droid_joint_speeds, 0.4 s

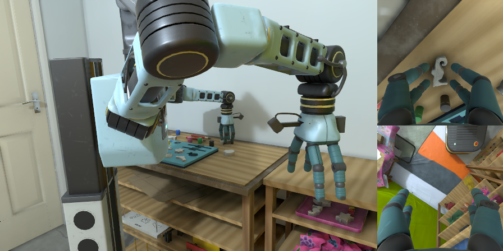R joints -27 122 30 114 117 -78 -54, 412 -292 213, 0 0 -100, 0 100 0, 112, tips 19 -66 131, 19 66 131, -19 66 131, -19 -66 131. L joints 52 78 -59 58 -93 81 -104, 401 647 38, 0 0 -100, 14 -99 0, 39, tips 19 28 131, 19 -27 131, -19 -27 131, -19 27 131. Torso joints 658. Base. Camera 153 -816 452, 3 97 -22, 100 -4 -4

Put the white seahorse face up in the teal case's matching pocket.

[0.00, 0.00, 0.00, 0.00, 0.00, 0.00, 0.00, 0.00, 0.000, 0.000, 0.000, 0.000, 0.000, 0.000, 0.000, 0.000, 0.000, 0.000, 0.000, 0.000, -0.02, -0.01, -0.01, -0.02, 0.01, -0.03, -0.01, 0.83, 0.000, -0.019, -0.002, 0.000, 0.021, -0.002, 0.000, 0.023, -0.002, 0.000, -0.021, -0.002, 0.000, 0.000, 0.000, 0.000]
